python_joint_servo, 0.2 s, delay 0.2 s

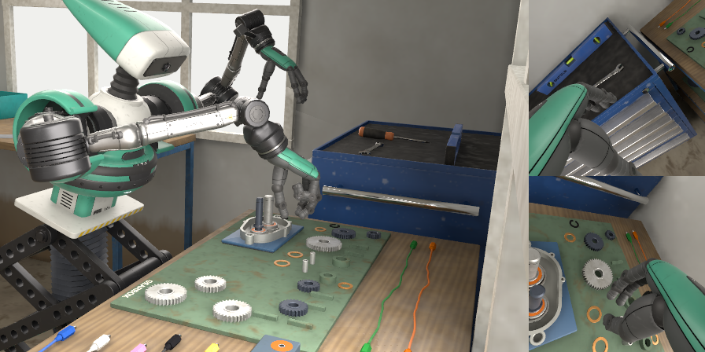R joints 116 52 -85 98 96 -64 2, 599 -133 98, -1 1 -100, 70 71 0, 18, tips 15 30 125, 24 64 126, 6 63 125, -10 39 65, -21 39 59. L joints 56 93 16 125 103 -102 37, 379 330 266, 0 0 -100, -100 0 0, 96, tips 15 12 123, 21 -106 124, 4 -106 125, -13 -107 122, -28 -104 102. Torso joints 119. Base. Camera 962 -1169 422, -37 90 -23, 92 39 5
right.servo_j([2.018, 0.909, -1.486, 1.709, 1.681, -1.110, 0.028])
right.gripper.move(0.018)
right.move_thumb(0.015, 0.030, 0.125)
right.move_index(0.024, 0.064, 0.126)
right.move_middle(0.006, 0.063, 0.125)
right.move_ring(-0.010, 0.039, 0.065)
right.move_little(-0.021, 0.039, 0.059)
left.servo_j([0.976, 1.625, 0.278, 2.181, 1.793, -1.786, 0.641])
left.gripper.move(0.096)
left.move_thumb(0.015, 0.012, 0.123)
left.move_index(0.021, -0.106, 0.124)
left.move_middle(0.004, -0.106, 0.125)
left.move_ring(-0.013, -0.107, 0.122)
left.move_little(-0.028, -0.104, 0.102)
torso.move(0.119)
base.move(0.000, 0.000, 0.000)

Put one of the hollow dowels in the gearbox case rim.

right.servo_j([1.958, 0.836, -1.514, 1.488, 1.714, -1.053, -0.153])
right.gripper.move(0.019)
right.move_middle(0.006, 0.064, 0.125)
right.move_ring(-0.010, 0.040, 0.066)
left.servo_j([0.977, 1.624, 0.278, 2.181, 1.793, -1.788, 0.641])
